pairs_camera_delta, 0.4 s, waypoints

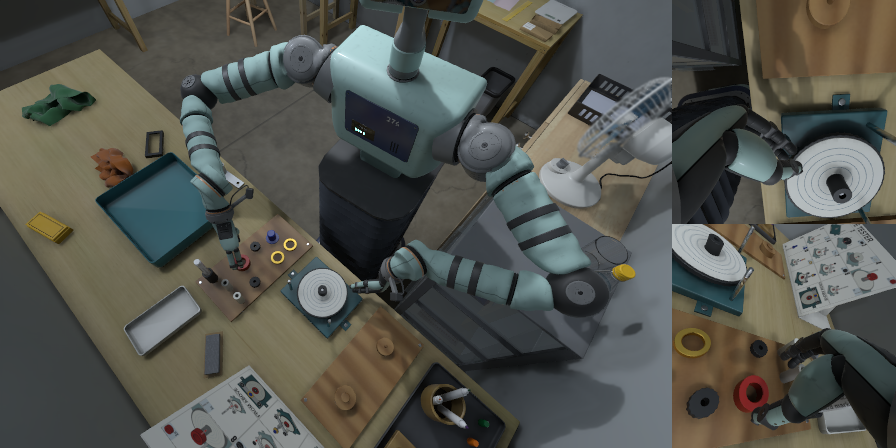R -264 74 815, -5 47 88, 20 87 -45, 62, tips 13 4 105, 18 80 106, 3 78 105. L 51 171 806, -93 21 31, -38 -42 -82, 8, tips 12 -29 105, 17 -50 106, 3 -50 105. Base. Camera 850, 5 -47 -88

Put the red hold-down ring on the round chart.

R: position x=-5 y=+17 z=+19 rotation rx=-0.2 ry=+1.0 rz=+1.8 grip=+5 thumb thumb_x=+0 thumb_y=-4 thumb_z=-1 index index_x=+0 index_y=-1 index_z=+0 middle middle_x=+0 middle_y=+1 middle_z=+0 | L: position x=+8 y=-6 z=-32 rotation rx=+5.2 ry=-4.6 rz=-6.2 grip=+1 thumb thumb_x=+1 thumb_y=+1 thumb_z=+0 index index_x=+0 index_y=+0 index_z=+0 middle middle_x=+0 middle_y=+0 middle_z=+0 | base forward=+0 left=+0 turn_left=+0.0
